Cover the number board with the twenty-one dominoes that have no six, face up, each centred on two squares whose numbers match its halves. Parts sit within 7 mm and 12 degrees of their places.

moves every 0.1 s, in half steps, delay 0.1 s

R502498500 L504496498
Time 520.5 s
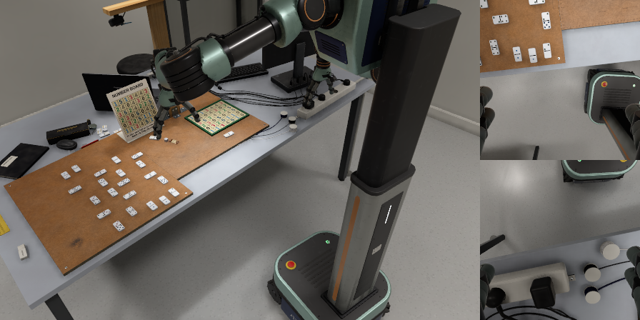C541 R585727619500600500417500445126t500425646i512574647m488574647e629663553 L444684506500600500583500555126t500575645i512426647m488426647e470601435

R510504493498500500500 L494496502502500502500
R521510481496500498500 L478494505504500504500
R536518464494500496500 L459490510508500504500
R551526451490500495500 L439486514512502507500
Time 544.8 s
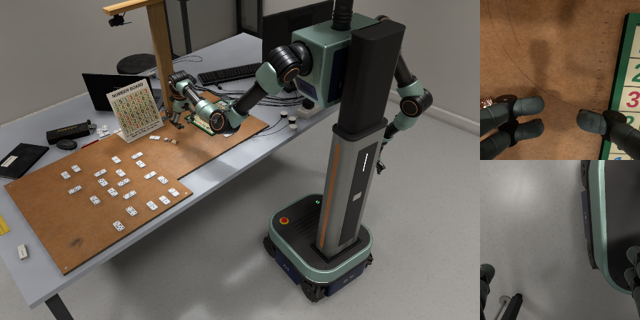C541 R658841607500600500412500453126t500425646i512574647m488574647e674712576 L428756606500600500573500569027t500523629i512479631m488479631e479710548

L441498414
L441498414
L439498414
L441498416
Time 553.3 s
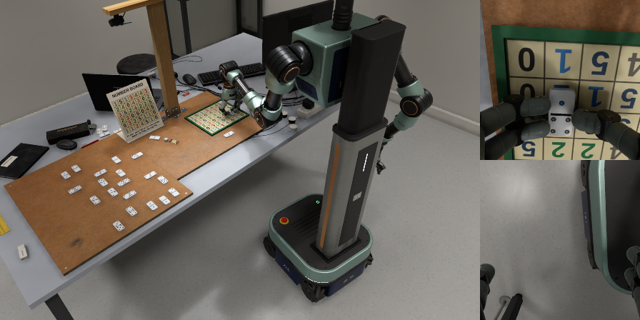C541 R658841607500600500412500453126t500425646i512574647m488574647e674712576 L484762645500600500427500432018t500519630i512484631m488484631e525724580

L500494498t500503500i500497500m500497500
L500488498t500504500i500494500m500494500
L498482498500498500500
L486480495500494500500t500501500
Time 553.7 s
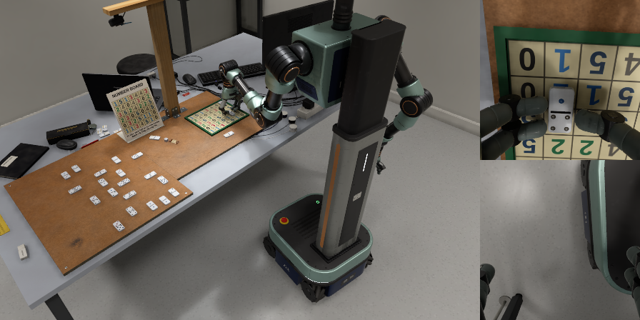C541 R658841607500600500412500453126t500425646i512574647m488574647e674712576 L483760645500600500427500431026t500523629i512479631m488479631e525724581

L469480488500488500500
L449482477500478498500
L432484470500472500500
L420490463500468500500
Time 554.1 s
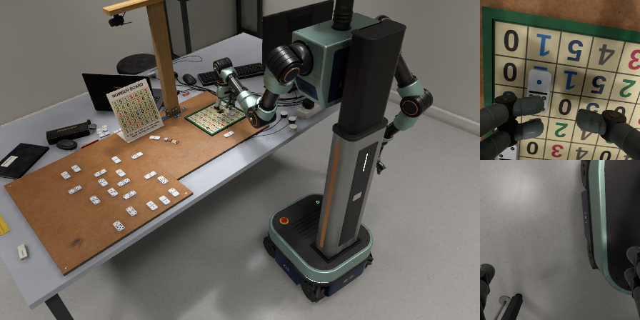C541 R658841607500600500412500453126t500425646i512574647m488574647e674712576 L473756641500600500438500421028t500523629i512478631m488478631e514723578

L418496459500464500500
L418496457500464500500
L417496455500464500500
L421498453500464500500
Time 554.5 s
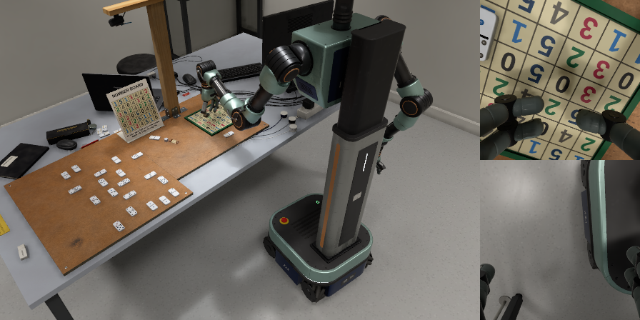C541 R658841607500600500412500453126t500425646i512574647m488574647e674712576 L455756632500600500461500408028t500523629i512478631m488478631e498720570

L421498449500462500500
L423498447502464500500
L423498445502464502500
L425498443500464502500
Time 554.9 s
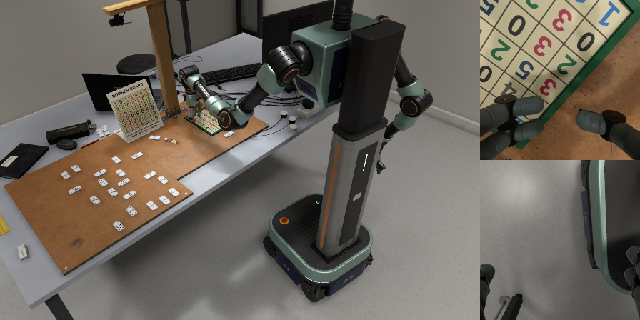C541 R658841607500600500412500453126t500425646i512574647m488574647e674712576 L438756621500600500488500401028t500523629i512478631m488478631e486715560

L425498441500464500500
L428498438500464500500
L430498436500464500500
L432498436500464502500
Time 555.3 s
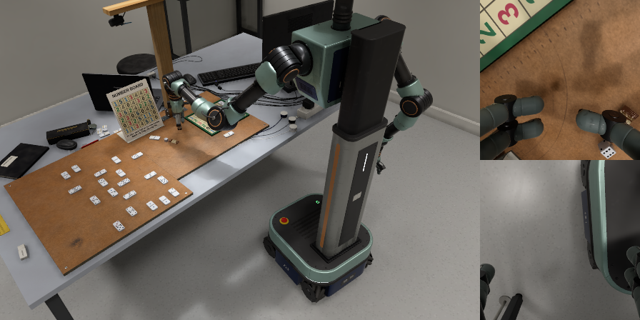C541 R658841607500600500412500453126t500425646i512574647m488574647e674712576 L422756607501600500516500401028t500523629i512478631m488478631e477708552

L436496436500464502500
L440496436500466500500
L445498441500468500500
L463498456500476502500
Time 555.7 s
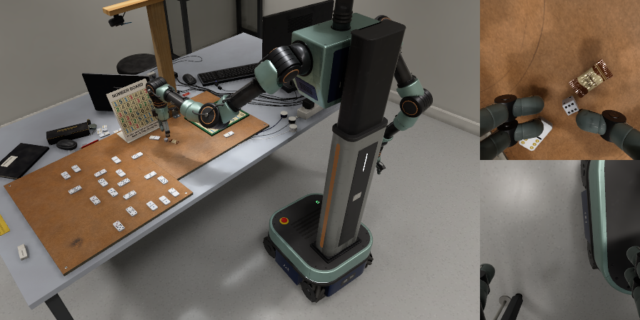C541 R658841607500600500412500453126t500425646i512574647m488574647e674712576 L408756594501600500541500409028t500523629i512478631m488478631e471701547

L476496471500486502500
L489498485500494502500
hold
hold
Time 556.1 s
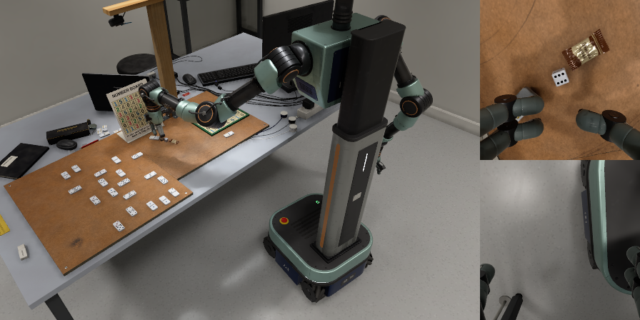C541 R658841607500600500412500453126t500425646i512574647m488574647e674712576 L404756590500600500547500412028t500523629i512478631m488478631e470700545

L502496500500500500500
B500501501
B502508510
B504522527
B506537544
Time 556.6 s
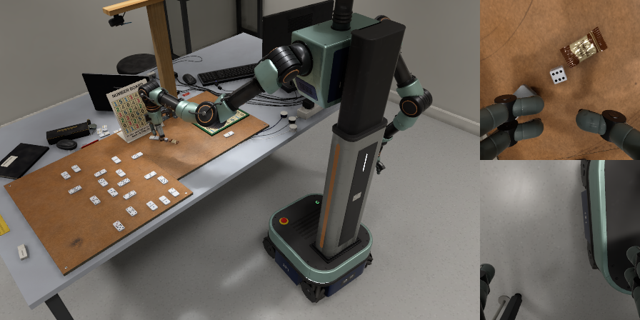C541 R655842608499600500413499451126t500425646i512574647m488574647e670712577 L403755585500600500549500413028t500523629i512478631m488478631e467700539

L492508494 B507547555
B507550560
B506548558
B505537546
